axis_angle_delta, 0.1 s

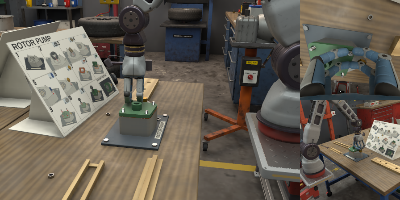R 757 -13 74, 1 0 -100, 16 -99 0, 8, tips 18 -10 131, 18 13 131, -18 5 129, -18 -6 129. Base. Camera 554 849 405, 16 -92 -34, -98 -18 1

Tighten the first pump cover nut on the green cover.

position: -0.5 0.0 0.0; rotation: 0.08 0.98 -0.17 0.4; gripper: 1.0; thumb: 0.0 -0.1 0.0; index: 0.0 0.1 0.0; middle: 0.0 0.1 0.0; ring: 0.0 -0.1 0.0
base: 0.0 0.0 0.0
